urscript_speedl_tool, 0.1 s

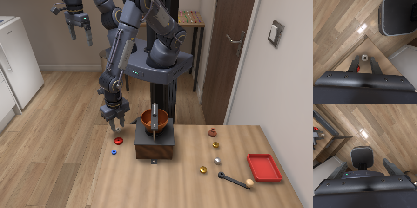R -341 372 971, 0 100 0, -79 0 61, 110. L -165 647 691, 1 100 0, 76 -1 65, 34. Base. Camera 1500, 0 61 80, 100 0 0

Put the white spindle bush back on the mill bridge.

speedl(in_tool([0.000, 0.000, 0.000, 0.00, 0.00, 0.00]), a=5) # right
rq_move(0) # right
speedl(in_tool([-0.001, -0.002, 0.030, 0.00, 0.00, 0.00]), a=5) # left
rq_move(177) # left
set_base([0.000, 0.000, 0.00])
